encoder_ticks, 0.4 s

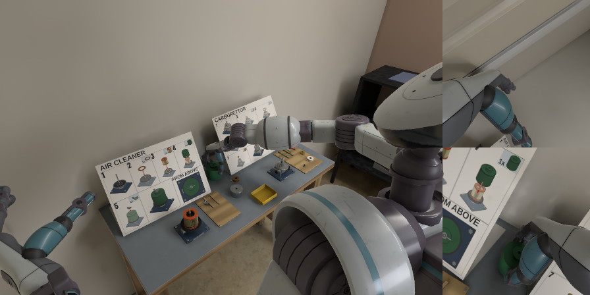R joints 88 17 -92 72 57 -46 47, 830 125 58, -5 13 -99, 92 39 0, 74, tips 22 9 153, 34 103 155, 9 105 154. L joints -4 29 91 141 75 -65 82, 274 625 562, 95 -31 6, -30 -95 -11, 119, tips 21 13 152, 30 -130 154, 6 -130 154. Torso joints 539. Base. Camera -160 453 914, 76 -29 -58, -36 -93 -1
3049,2236,1000,2872,2698,1526,2584,74,22,9,153,34,103,155,9,105,154,2002,2372,3084,3656,2897,1314,2986,119,21,13,152,30,-130,154,6,-130,154,539,0,0,2048

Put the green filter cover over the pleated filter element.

3049,2236,1000,2872,2698,1526,2584,56,22,23,153,33,99,155,9,99,154,2002,2372,3084,3655,2897,1314,2986,119,21,13,152,30,-130,154,6,-130,154,539,0,0,2048
